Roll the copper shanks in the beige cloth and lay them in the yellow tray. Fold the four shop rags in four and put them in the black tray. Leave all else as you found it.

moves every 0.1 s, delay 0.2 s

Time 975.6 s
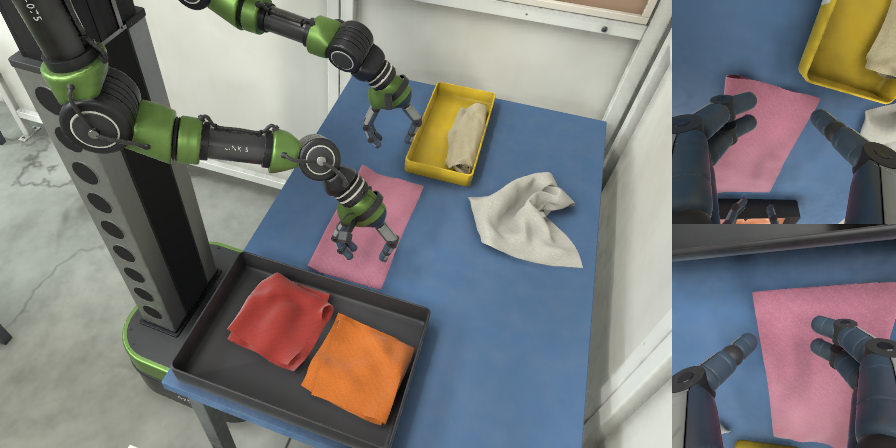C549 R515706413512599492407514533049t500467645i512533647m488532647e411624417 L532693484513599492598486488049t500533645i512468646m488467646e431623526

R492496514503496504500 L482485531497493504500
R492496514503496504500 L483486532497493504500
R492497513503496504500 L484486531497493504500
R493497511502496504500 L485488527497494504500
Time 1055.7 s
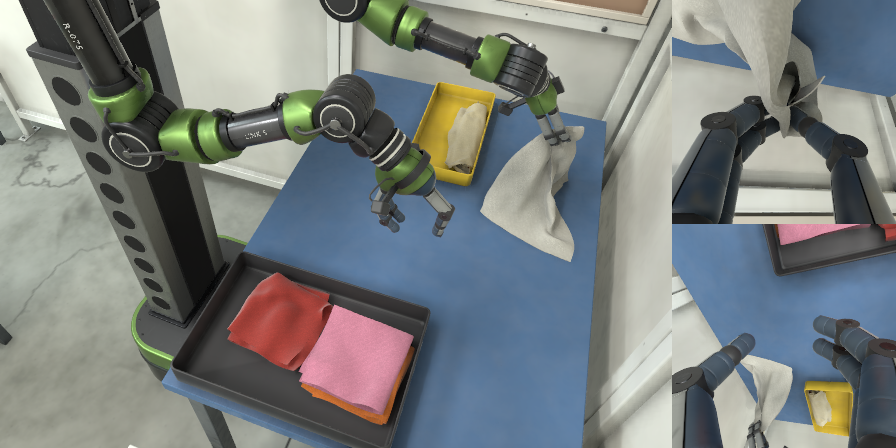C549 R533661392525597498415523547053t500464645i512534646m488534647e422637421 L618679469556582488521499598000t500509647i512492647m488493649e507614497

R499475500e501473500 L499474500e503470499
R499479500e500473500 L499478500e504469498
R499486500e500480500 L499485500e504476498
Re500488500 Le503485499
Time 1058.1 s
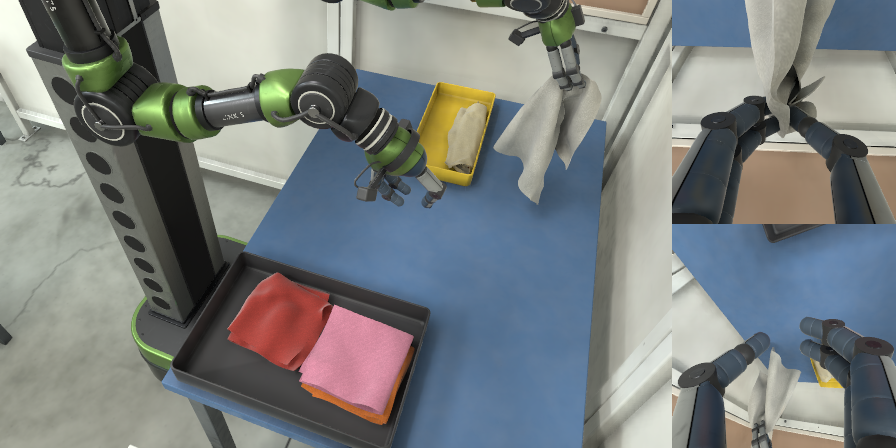C549 R530650395536592516420521556025t500480644i512522646m488521646e417624421 L611642465547585477545500589000t500509647i512492648m488493649e501607501

R493498506511503495500 L473465490501517502500
R493498506512503494500 L470470490502519502500
R494498506512503494500 L468473489502519501500
R494499506512504494500 L465478489502520501500
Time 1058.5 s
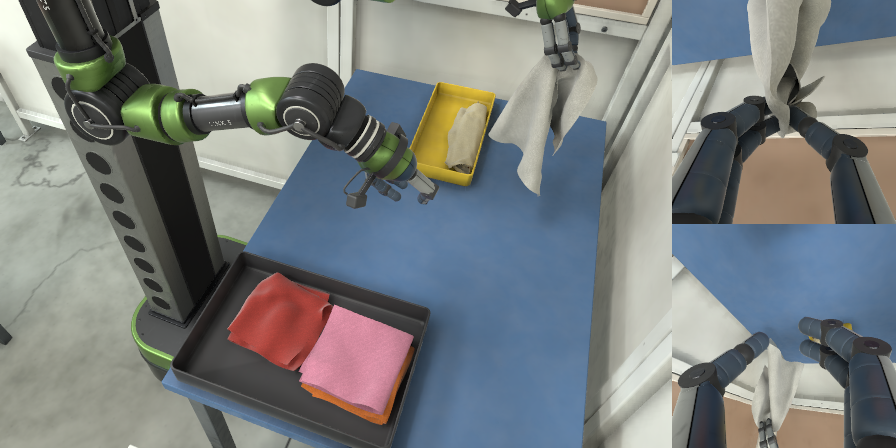C549 R529649397543587526424519562027t500477645i512522646m488522646e413624422 L603630461540587470560500580000t500509647i512492648m488493649e498609501

R494499506512504494500 L462481489502520502500
R494499506512503494500 L460483488502520502500
R494499506512503494500 L459484488502520502500
R494499506511503494500 L458485488501519501500
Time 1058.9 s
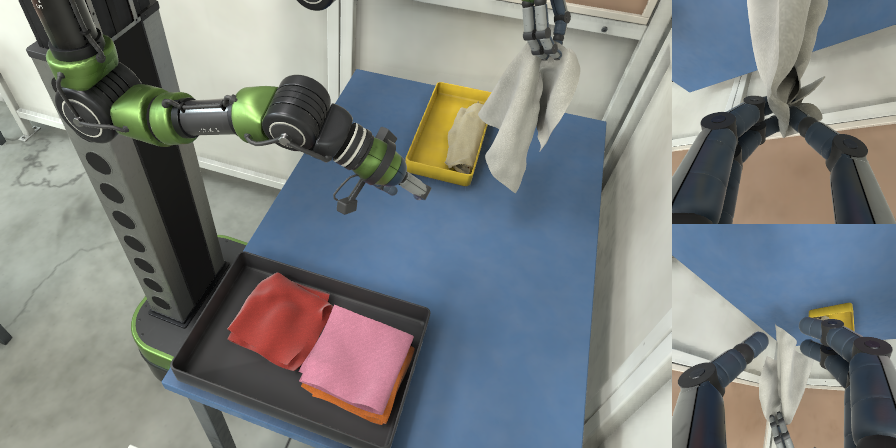C549 R527649399549579536427515567028t500477646i512522646m488522646e409625424 L592623457531588465576499565000t500509647i512492648m488493649e493611503

R495499506511503494500 L458485488501520501500
R494499506512503494500 L458485488501520502500
R494499506512503494500 L459485488502520502500
R494499507512503494500 L459486488502520502500
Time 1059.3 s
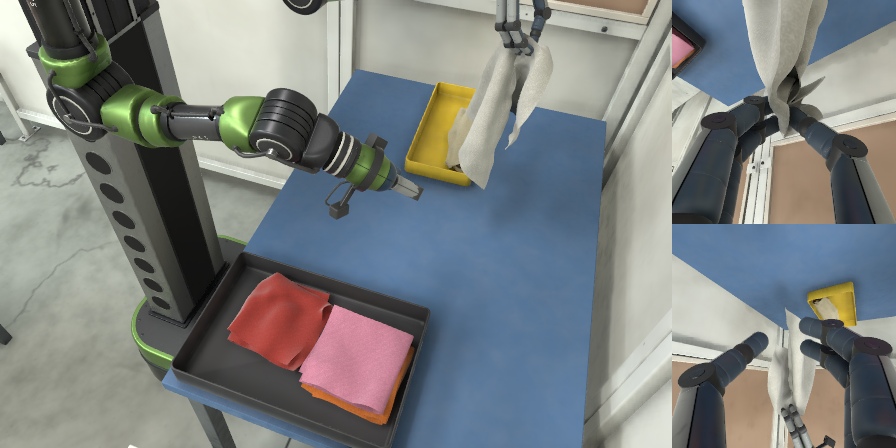C549 R526648401556571544431511571028t500477646i512522646m488522646e405624425 L578618453522589460589499546000t500509647i512492648m488493649e488614504

R494499507512503494500 L459486487502520502500
R494499507512503494500 L458486487502520502500
R495499506511503494500 L459485488501519502500
R495500506510503495500 L464487490501517501500
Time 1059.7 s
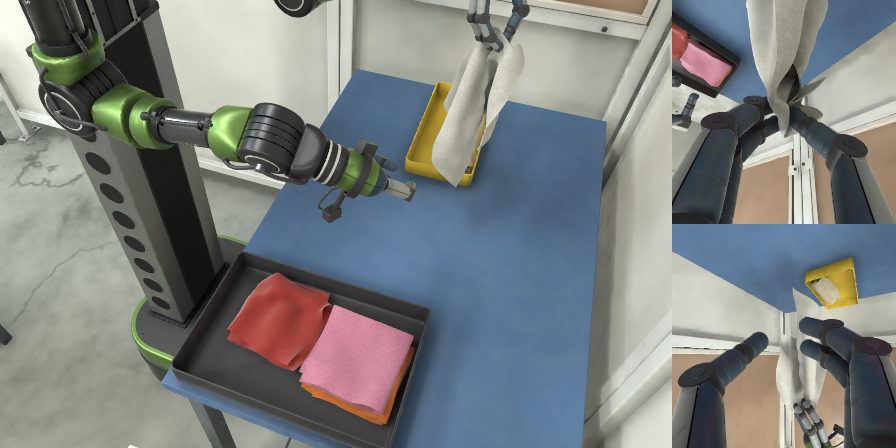C549 R524648404562560551434505575028t500477646i512522646m488522646e402624427 L565614449511591459597500525000t500509647i512492648m488493649e485616504

R496500504508503496500 L472490492501513501500
R497499503 L483494496501508501500
L491497498
hold
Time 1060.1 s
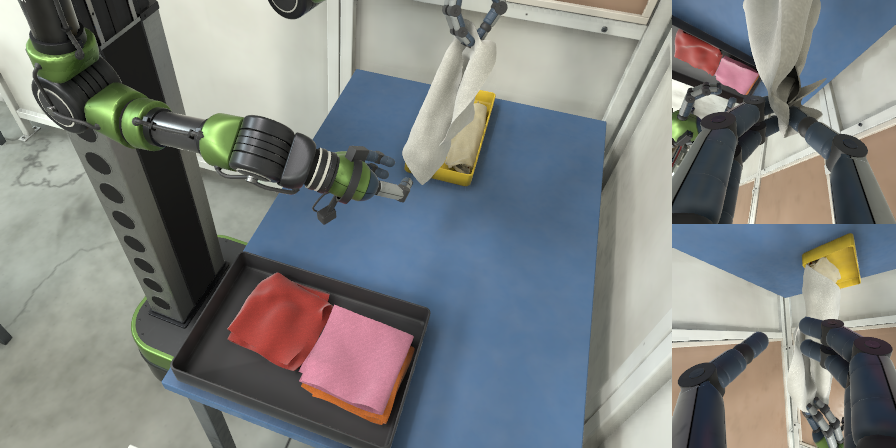C549 R523648405567551555436501577028t500477646i512522646m488522646e399624429 L554610446503591459600501508000t500509647i512492648m488493649e482617504

hold
hold
hold
hold
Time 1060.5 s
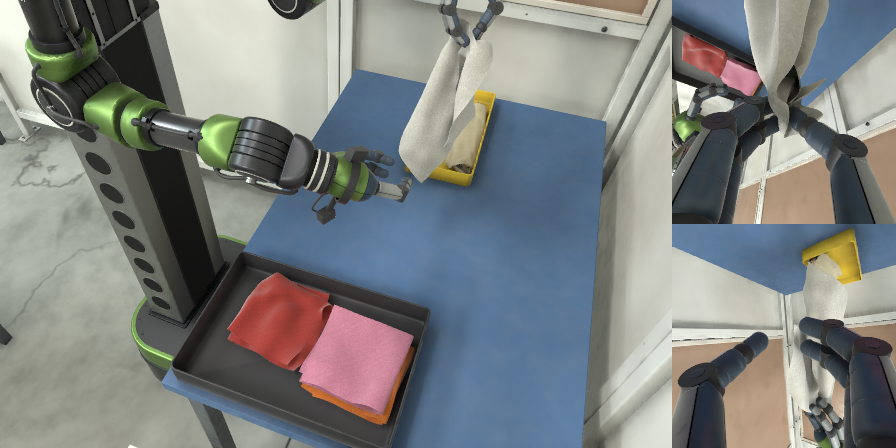C549 R523648405567550555437500577028t500477646i512522646m488522646e398624429 L553610445501591460600501506000t500509647i512492648m488493649e482617504

hold
hold
hold
hold
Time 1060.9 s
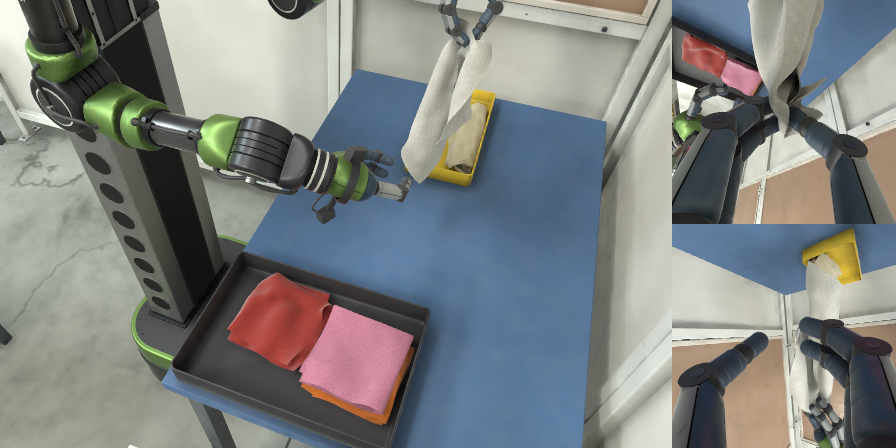C549 R523648405567550555437500577028t500477646i512522646m488522646e398624429 L553609445501591459600501506000t500509647i512492648m488493649e482617504

hold
hold
hold
hold
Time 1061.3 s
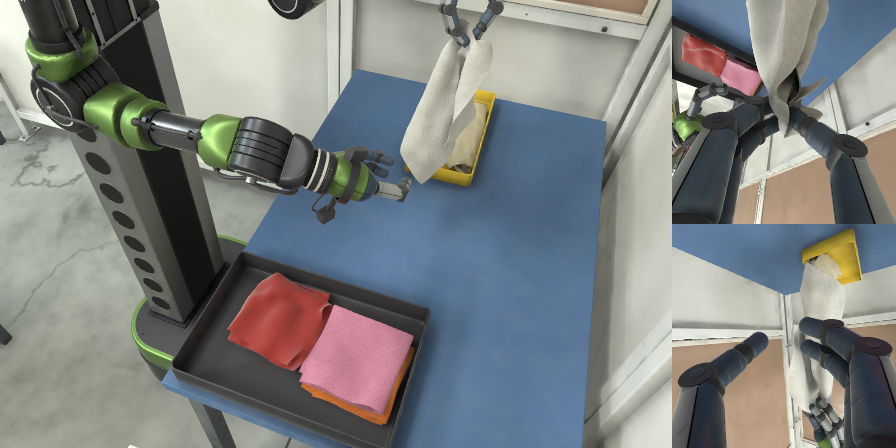C549 R523648405567550555437500577028t500477646i512522646m488522646e398624429 L553609445501591459600501506000t500509647i512492648m488493649e482617504

hold
hold
hold
hold
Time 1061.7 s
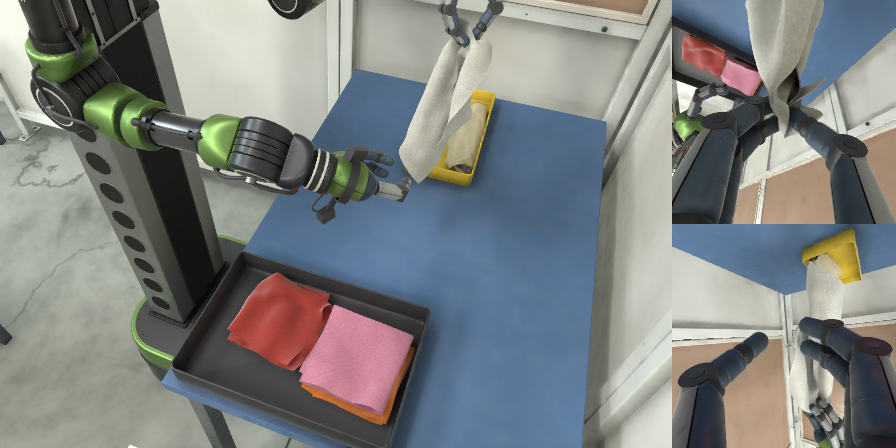C549 R523648405567550555437500577028t500477646i512522646m488522646e398624429 L553609445501591459600501506000t500509647i512492648m488493649e482617504

hold
hold
hold
hold
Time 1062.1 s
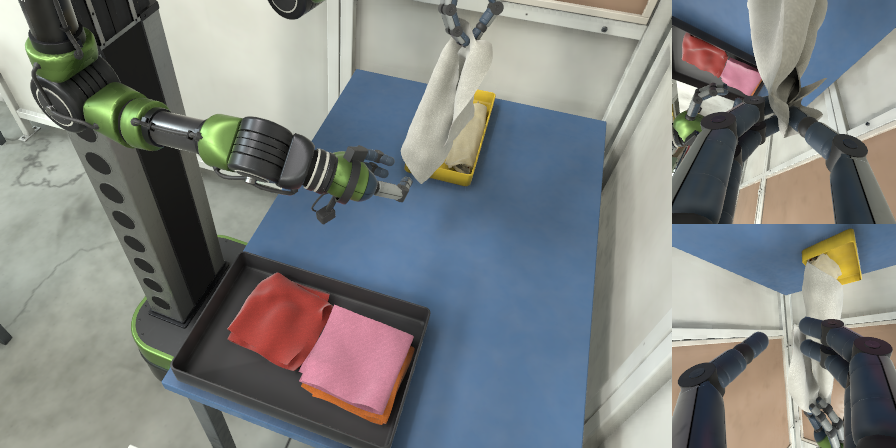C549 R523648405567550555437500577028t500477646i512522646m488522646e398624429 L553609445501591459600501506000t500509647i512492648m488493649e482617504

hold
hold
hold
hold
